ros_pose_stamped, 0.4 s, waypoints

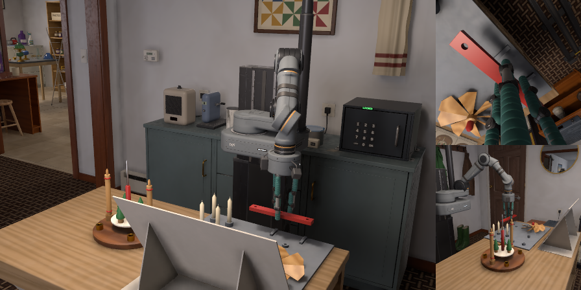R 433 305 90, 1 1 -100, -100 1 -1, 38. Base. Camera 1651 778 675, -83 -48 -27, -51 86 2
pose: {position: {x: 0.4335, y: 0.3047, z: 0.0904}, orientation: {x: -0.703, y: 0.712, z: 0.000, w: 0.005}}
gripper: {position: 0.0376}
base: {forward: 0.0000, left: 0.0000, turn_left: 0.000}

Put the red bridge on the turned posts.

pose: {position: {x: 0.4927, y: 0.1917, z: 0.1691}, orientation: {x: -0.702, y: 0.712, z: 0.002, w: 0.003}}
gripper: {position: 0.0276}
base: {forward: 0.0000, left: -0.0001, turn_left: 0.000}
